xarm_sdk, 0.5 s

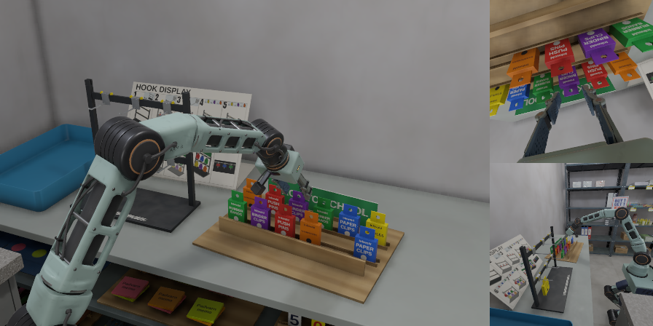R 718 -189 118, 65 -4 -76, 7 100 1, 52. Base. Camera -437 -622 780, 81 41 -43, 45 -89 -1
arm.set_servo_cartesian([718.0, -188.7, 117.7, 179.4, 40.4, 175.7])
arm.set_gripper_position(318)
base.move(0.0, 0.0, 0.0)

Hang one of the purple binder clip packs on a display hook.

arm.set_servo_cartesian([730.7, -190.3, 103.6, 179.4, 40.5, 175.7])
base.move(0.0, -0.2, 0.0)
